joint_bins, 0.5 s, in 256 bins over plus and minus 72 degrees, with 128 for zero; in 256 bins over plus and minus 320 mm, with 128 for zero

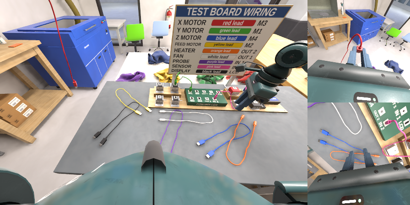R joints 98 78 -93 112 97 -89 -31, 401 -354 142, 4 11 -99, 91 -41 -1, 28. L joints 146 23 -114 79 70 -96 78, 558 251 558, 70 62 -37, 66 -75 -1, 15. Torso joints 420. Base. Head 0 47. Camera 109 0 468, 68 0 -73, 0 -100 0

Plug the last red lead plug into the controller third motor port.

128 128 128 128 128 128 128 64 128 129 130 129 124 129 126 0 128 128 128 128 128 128
